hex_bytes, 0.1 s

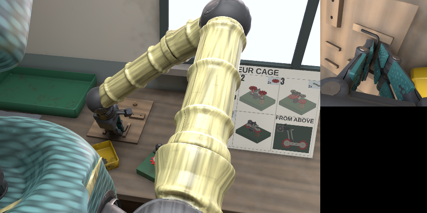R -173 865 954, 10 91 41, -21 42 -88, 13. Camera 897, -1 62 78, 100 1 0

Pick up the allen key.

800800800800800800FC7
